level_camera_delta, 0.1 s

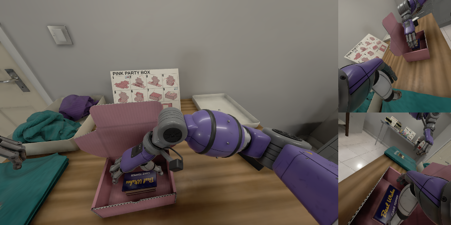R -97 377 171, 0 100 0, -99 0 -14, 96, tips 15 -23 117, 21 116 118, 4 115 119, -12 116 116. L -430 291 148, 0 100 0, -72 0 -69, 30, tips 15 -24 125, 21 -70 125, 4 -69 126, -12 -70 122. Base. Camera 463, 0 59 81, 100 0 0

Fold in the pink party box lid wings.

R505471497500508500500t500498499i500502499m500502499r500503498 L500500500500500500499t500500500i500500500m500500500r500500500 B500500500
